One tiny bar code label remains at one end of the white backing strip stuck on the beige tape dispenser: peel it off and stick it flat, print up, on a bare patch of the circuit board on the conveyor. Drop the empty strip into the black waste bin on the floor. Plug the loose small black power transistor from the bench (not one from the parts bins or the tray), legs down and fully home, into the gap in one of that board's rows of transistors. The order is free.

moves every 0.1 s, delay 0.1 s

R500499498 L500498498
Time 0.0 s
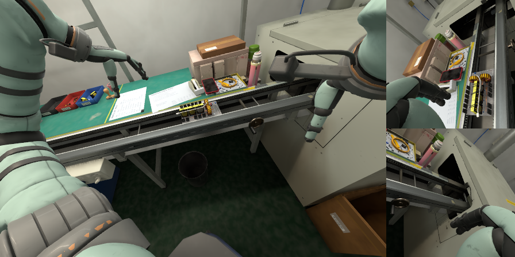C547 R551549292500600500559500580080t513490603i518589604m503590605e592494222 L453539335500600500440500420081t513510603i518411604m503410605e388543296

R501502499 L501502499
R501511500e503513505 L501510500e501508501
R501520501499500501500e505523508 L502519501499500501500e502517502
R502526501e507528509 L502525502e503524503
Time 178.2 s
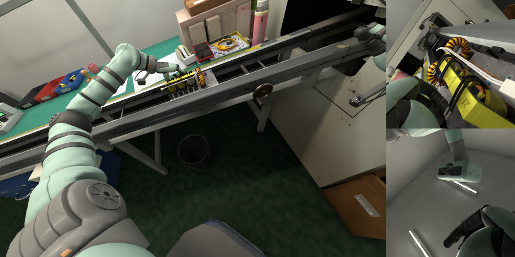C552 R562536306435453559466448422009t513524604i513555605m506536562e601571226 L468580372517598512403519485011t514478590i515444592m505464562e398550305

L498493497
L497493496
L496493495
L495494495
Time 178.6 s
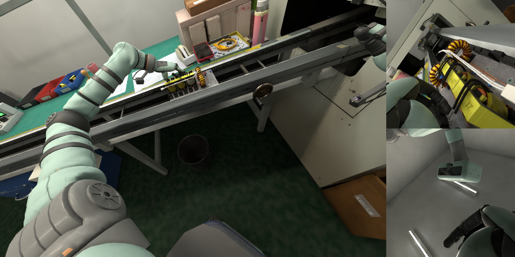C552 R562536306435453559466448422009t513524604i513555605m506536562e601571226 L467578371517598512403519485011t514478590i515444592m505464562e397549304

L494494496
L494495496
hold
hold
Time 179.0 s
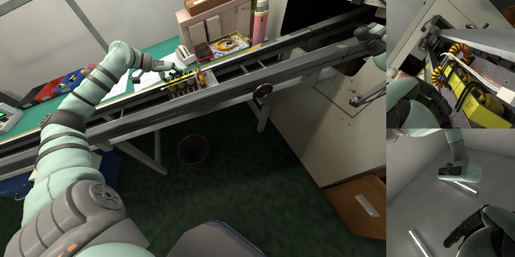C552 R562536306435453559466448422009t513524604i513555605m506536562e601571226 L465577370517598512403519485011t514478590i515444592m505464562e395548303

hold
L499498498
hold
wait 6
L499500498497500499500
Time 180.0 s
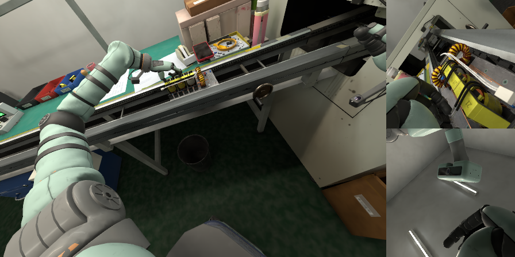C552 R562536306435453559466448422009t513524604i513555605m506536562e601571226 L465577370517598512403519485011t514478590i515444592m505464562e395548303

L499502499494500499500
L500503500493500499500
L501502500492500498500
L502502499491500498500
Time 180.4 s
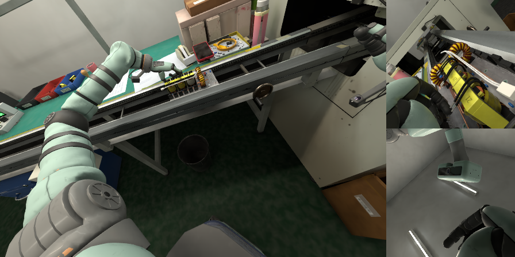C552 R562536306435453560466448422009t513524604i513555605m506536562e601571226 L465579370519598501403519483011t514478590i515444592m505464562e398549305

L502502499491500499500
L501501500491500499500
L501501500492500498500
L502501499492499498500
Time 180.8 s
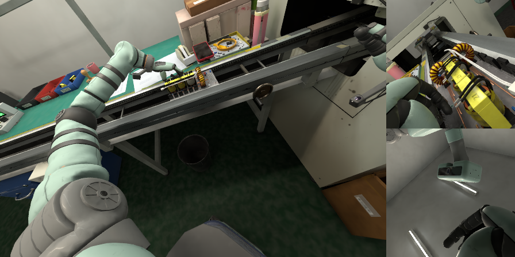C552 R562536306435453560466448422009t513524604i513555605m506536562e601571226 L466580370521597488404519480011t514478590i515444592m505464562e402551308

L502500499492500499500
L501500498494500499500m500500501
L501500498497500499500e508509505
L500500498499500500500e506509503
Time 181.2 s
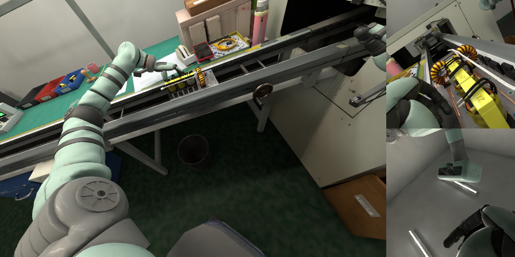C552 R562536306435453559466448422009t513524604i513555605m506536562e601571227 L466581370523595479404519479011t514478590i515444592m505464562e405554310

hold
hold
Lt500500501
Lm500499500
hold
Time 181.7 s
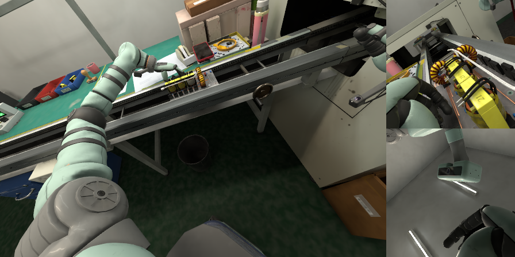C552 R562536306435453559466448422009t513524604i513555605m506536562e601571227 L467581370523595479404518479011t514477590i515444592m505464563e405554311

hold
L500499498
L500498497e504506502
L501498496e503508501
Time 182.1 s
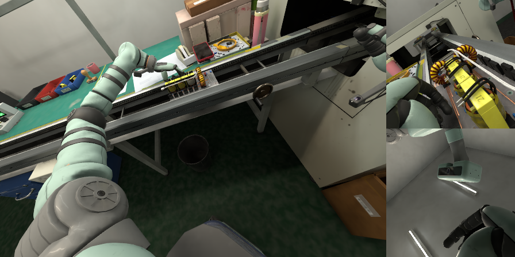C552 R562537306435453560466448422009t513524604i513555605m506536562e601571227 L466581370523595479404518479011t514477590i515444592m505463562e405554311

L501498496e503507501
L500498496m500501500
L500498496t501501501
hold
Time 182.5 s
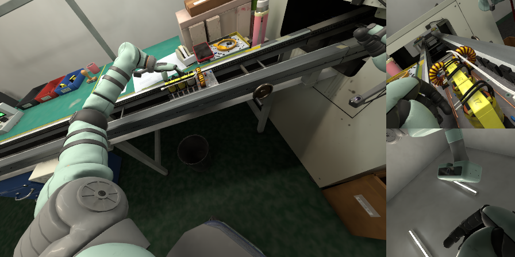C552 R562537306435453559466448422009t513524604i513555605m506536562e601571226 L467581369523595479404518479011t513477590i515444592m505463563e405556310

hold
hold
Lt502502501
Lt502502500
hold
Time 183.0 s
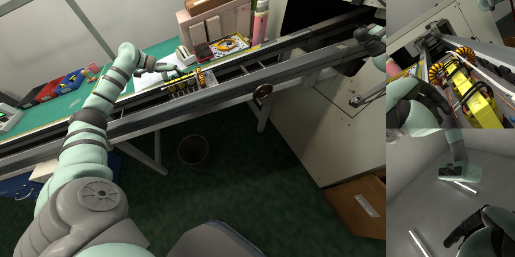C552 R562537306435453560466448422009t513524604i513555605m506536562e601571226 L467581369523595479404518479010t514477591i515444592m505464563e405556310

hold
L501499497
L501498496
hold
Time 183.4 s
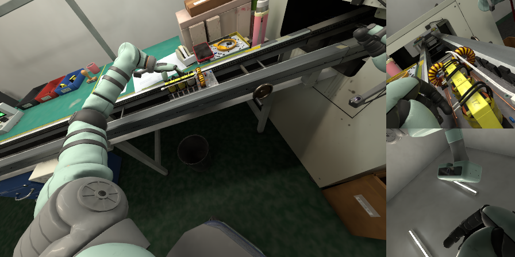C552 R562537306435453559466448422009t513524604i513555605m506536562e601571227 L467581369523595479404518479011t515478590i515444592m505464563e405556310

L500498497
L500496497t500501501
L500494498
L500492499502500500500t499499500
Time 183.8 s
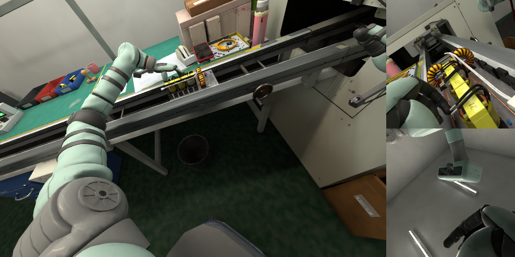C552 R562537306435453559466448422009t513524604i513555605m506536562e601571226 L467580368523595479404518478012t515479591i515444592m505464563e404555309

L500490500504500501500
L499489501505500501500
L499489502506500501500
L499493501
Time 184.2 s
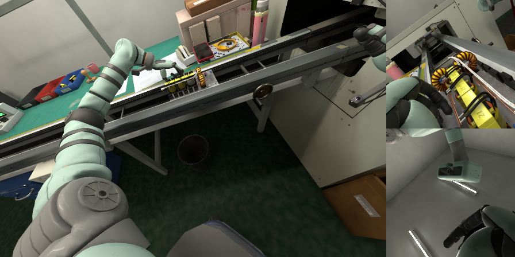C552 R562536306435453559466448422009t513524604i513555605m506536562e601571227 L467577369522596483404518479011t514478591i515444592m505464563e404554309

hold
hold
hold
hold
L498502499504500500500
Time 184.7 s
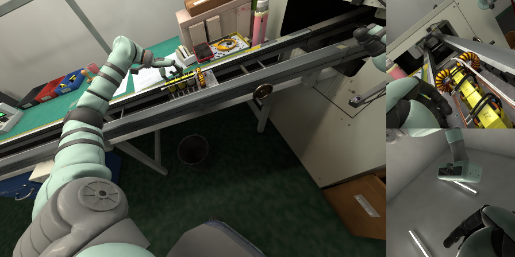C552 R562537306435453559466448422009t513524604i513555605m506536562e601571226 L467576370521597486404519480011t514478591i515444592m505464563e404553309

L496506500506500501500
L496507500505500501500
L498506499
L499505499501500500500
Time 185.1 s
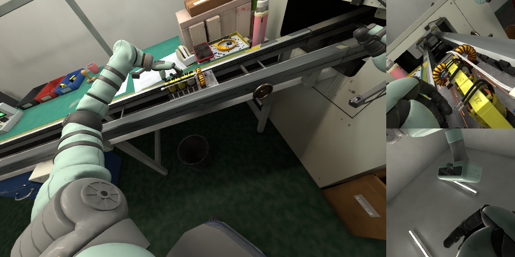C552 R562537306435453559466448422009t513524604i513555605m506536562e601571227 L465579371521598493404519481011t514478591i515444592m505464563e402555308

L500504499
L500502498
L500501498
L500501498
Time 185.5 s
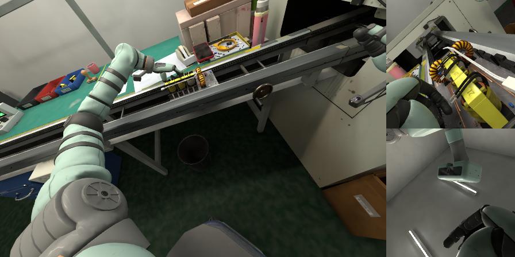C552 R562537306435453559466448422009t513524604i513555605m506536562e601571227 L465581371521598493404519481011t514478591i515444592m505464562e402556308

L500501498m500499500
L500501499
L500501499
hold
Lt500501501
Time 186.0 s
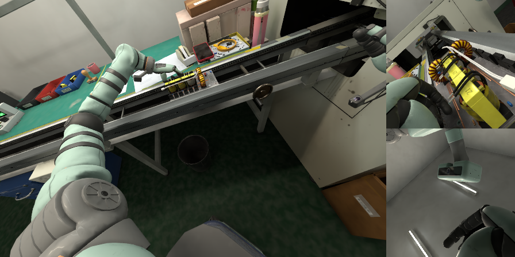C552 R563537306435453560466448422009t513524604i513555605m506536562e601571227 L465581371520598493404519481011t514477590i515444592m505464562e402557308

hold
hold
Lt500501502
Lm500501500
Lt500502502
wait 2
L500499499
L500496498m500500501
L500492498
L500487498501500500500
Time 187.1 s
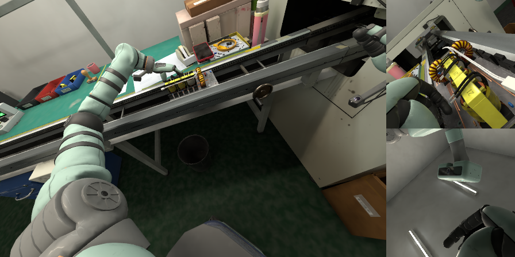C552 R562537306435453560466448422009t513524604i513555605m506536562e601571227 L465581371520598493404519481012t514478591i515444592m505464563e402556308

L501481498502500500500t500500499
L502477498504500501500t500499499m500500499
L504477500505500501500
L504480502504500500500
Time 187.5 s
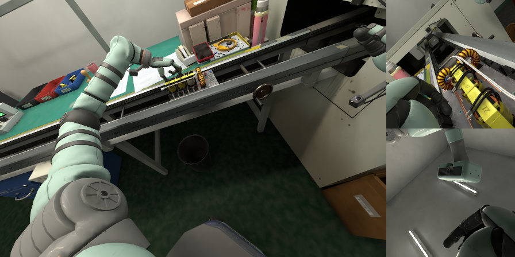C552 R562536306435453559466448422009t513524604i513555605m506536562e601571227 L466573371519598497403519482012t514478591i515444592m505464563e402552308

L502488501502500500500
hold
hold
hold
hold
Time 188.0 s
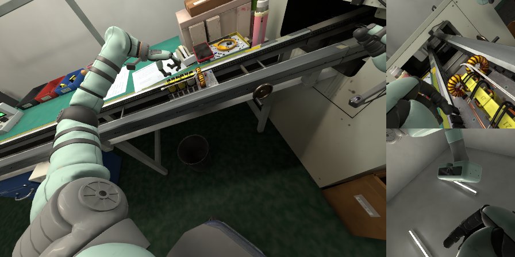C552 R562536306435453559466448422009t513524604i513555605m506536562e601571226 L467569372519598500403519483011t514478591i515444592m505464562e402550309

L504486506501499500500t499505500i499494500
L509475515501497500500t499511501i498489500
L513479522501493501500t499514503i498484503
L515488528501491501500t499517509i499484509
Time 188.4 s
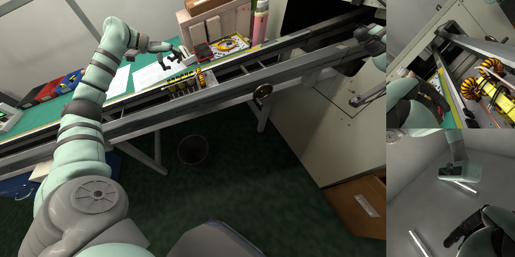C552 R562536306435453560466448422009t513524604i513555605m506536562e601571227 L469563377519598501404519480022t514485591i514436592m505464562e407549312

L517492530502490501500
L517493531502489501500
L517493531502488501500i500499501
L516494528502489501500
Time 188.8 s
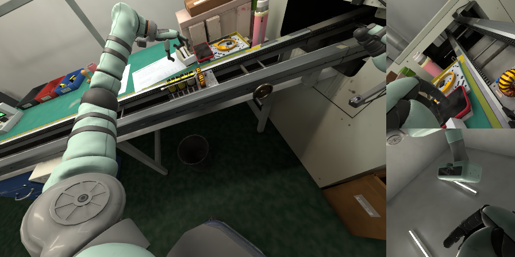C552 R562536306435453560466448422009t513524604i513555605m506536562e601571226 L477560393517598505409518463043t513499600i513423601m505464562e424547321

L510496517502493501500
hold
hold
L500498498
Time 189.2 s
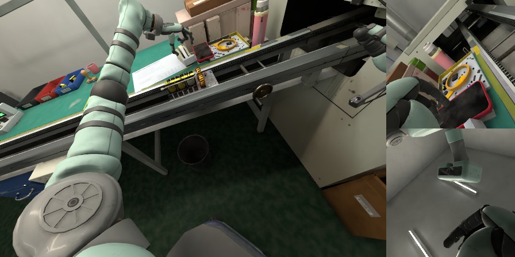C552 R562536306435453559466448422009t513524604i513555605m506536562e601571226 L480560398516599507411517458043t513499600i513423601m505464562e429545322

hold
hold
L503509499498500506500
L505519500495500510500
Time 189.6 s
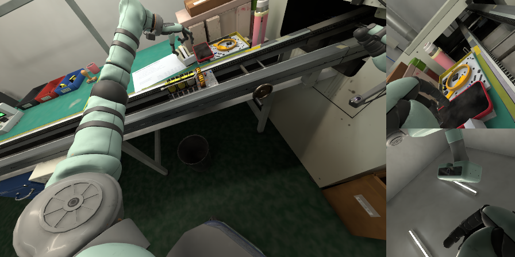C552 R562536306435453559466448422009t513524604i513555605m506536562e601571226 L480561398512599506410514458043t513499600i513423601m505464562e431545323

L505518500496500509500
L503512499498500506500
L501507498
L500506497
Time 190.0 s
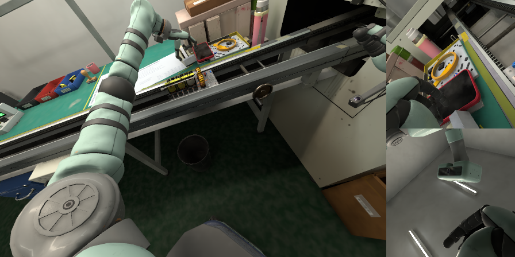C552 R562537306435453559466448422009t513524604i513555605m506536562e601571226 L481568399503600502410503458043t513499600i513423601m505464562e435545324

L500506497
L500504498
L500502498
hold
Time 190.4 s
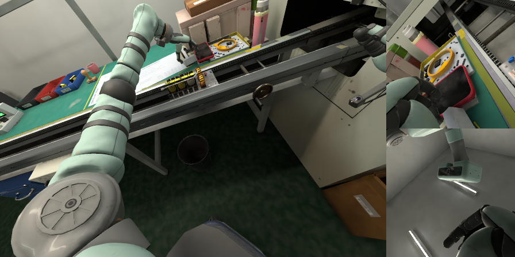C552 R562537306435453560466448422009t513524604i513555605m506536562e601571226 L481571398503600502410503458043t513499600i513423601m505464562e435547324

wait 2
Lt500495494i500505494
hold
Lt500495494i500504494
Lt500496495i500504495
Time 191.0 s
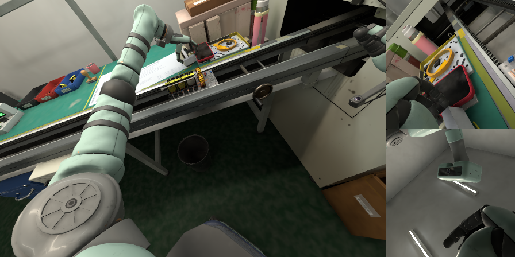C552 R562537306435453559466448422009t513524604i513555605m506536562e601571226 L481571398503600502410503458037t513495596i513427596m505464562e434547324

Lt500496496i500505496
Lt500495497i500505498
Lt500495499i500504500
Lt500499500i501505500
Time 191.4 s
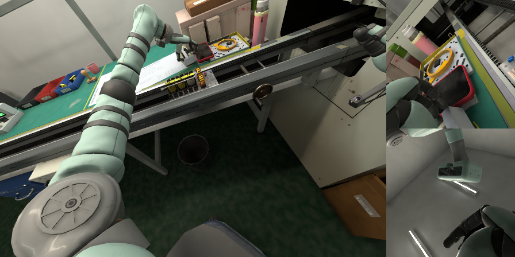C552 R562537306435453559466448422009t513524604i513555605m506536562e601571226 L481571398503600502410503458028t513489591i513433591m505464562e434547324

Lt500502500i501505500
Li501505500
Li501505500
Li501505500
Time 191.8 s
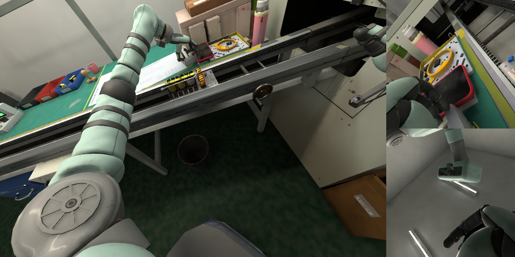C552 R562537306435453559466448422009t513524604i513555605m506536562e601571226 L481571398503600502410503458026t513490591i514438591m505464562e434547324

Li500505500
Li500505500
Li500505500
Li501505500
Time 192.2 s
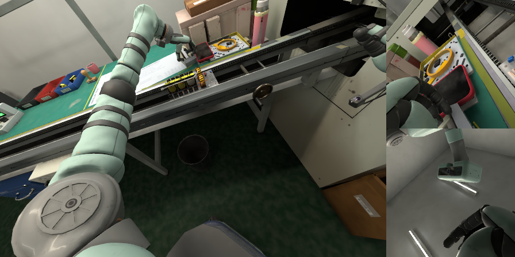C552 R562537306435453559466448422009t513524604i513555605m506536562e601571226 L481571398503600502410503458023t513490591i514445592m505464562e434547324

Li501505500
Li501505500
Li500505500
Li500505500
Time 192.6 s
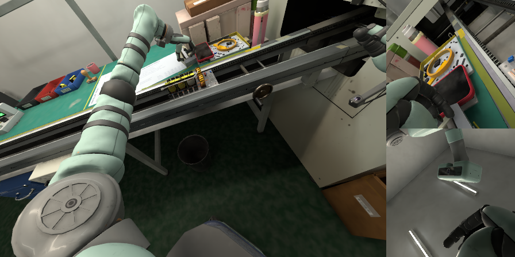C552 R562537306435453559466448422009t513524604i513555605m506536562e601571226 L481571398503600502410503458021t513490591i515450592m505464562e434547324

Li500505500
Li501505500
Lt500497500i500502499
Lt500498500i500502500
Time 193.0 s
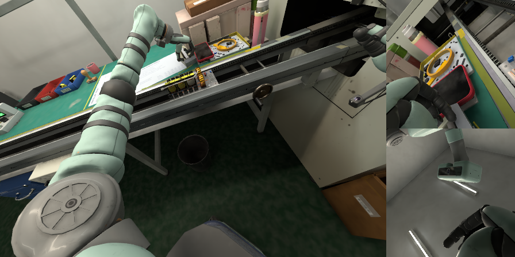C552 R562537306435453559466448422009t513524604i513555605m506536562e601571226 L481571398503600502410503458018t513490591i516456592m505464562e434547324

Lt500495500i500501500
Lt500498500i500501500
Lt500496499i501504497m500500499
Li500501500m500499500
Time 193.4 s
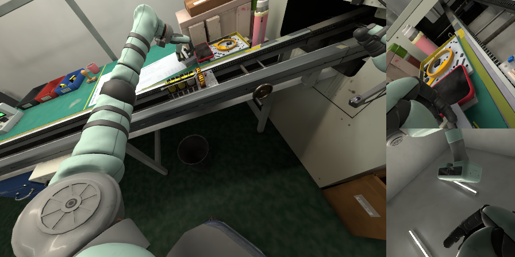C552 R562537306435453559466448422009t513524604i513555605m506536562e601571226 L481571398503600502410503458013t513486591i516457592m505464562e434547324

Lt501495500
Lt501496500
Lt501495500m500500501
Lt501495500
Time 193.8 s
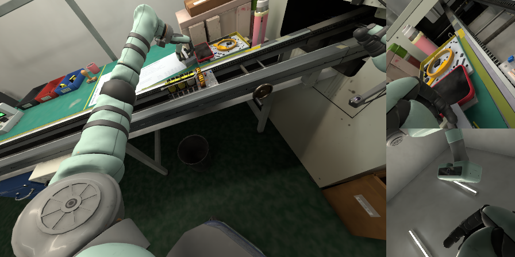C552 R562537306435453559466448422009t513524604i513555605m506536562e601571226 L481571398503600502410503458009t514482590i516458592m505463562e434547324

Lt501495500
Lt501495500
Lt500495500
Lt500495500
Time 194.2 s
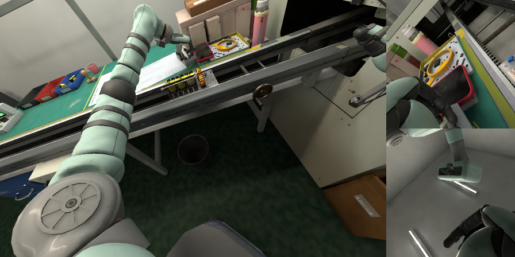C552 R562537306435453559466448422009t513524604i513555605m506536562e601571226 L481571398503600502410503458002t515476591i516458592m505463562e434547324

Lt500495500
Lt500494500
Lt500494500
Lt500495500
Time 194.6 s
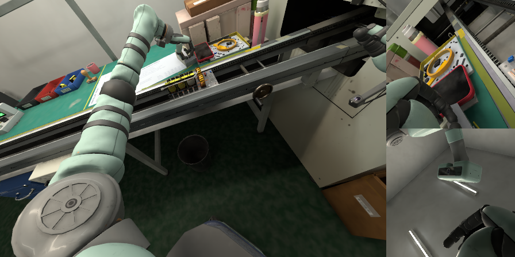C552 R562537306435453559466448422009t513524604i513555605m506536562e601571226 L481571398503600502410503458000t515470591i516458592m505463562e434547324

Lt500495500
Lt500499499i500502499
Lt501498498i501503498m500500498
Lm500500497
hold
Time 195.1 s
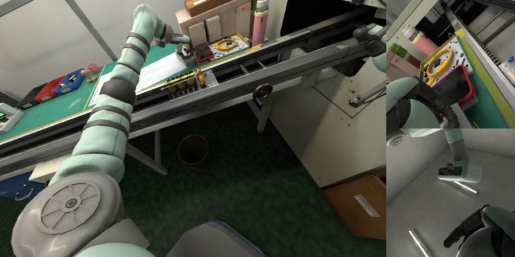C552 R562537306435453559466448422009t513524604i513555605m506536562e601571226 L481571398503600502410503458000t515467590i516458592m505463561e434547324

Lt500498499m500500497
hold
Lm500500498
hold
L500492497501498498500
L500482495503496495500
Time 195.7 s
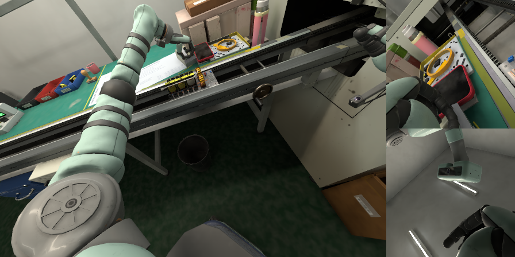C552 R562537306435453560466448422009t513524604i513555605m506536562e601571226 L481570398504600502410505456000t515467590i517458592m505463558e433547323

L500480494503496495500
L500489496501498497500
hold
Li500502499
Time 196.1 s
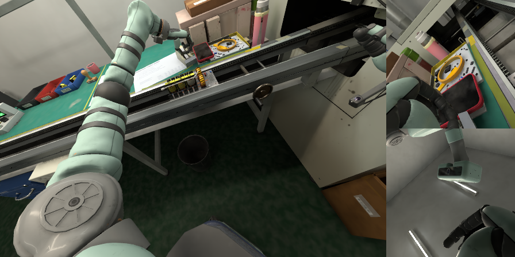C552 R562536306435453559466448422009t513524604i513555605m506536562e601571227 L482565398509599505412510453000t515467590i517458592m505463558e430547323

L500498498
Lt500499500i500500501
Lt500506506i498490509
Lt499522514i496472515m500500502
L500498498t498533513i497459510m500500504
